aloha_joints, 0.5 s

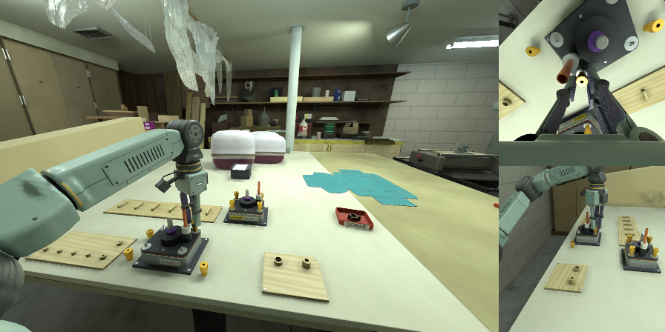R joints -48 123 74 87 56 105 -165, 696 -44 93, 0 0 -100, 90 43 0, 18. Torso joints 600. Base. Camera 242 -35 377, 89 -36 -28, -37 -93 0
[-0.830, 2.152, 1.285, 1.518, 0.980, 1.839, -2.876, 0.15, 0.600, 0.000, 0.000, 0.000]

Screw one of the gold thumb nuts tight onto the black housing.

[-0.784, 2.030, 1.169, 1.521, 1.096, 1.954, -2.105, 0.10, 0.601, 0.000, 0.000, 0.000]
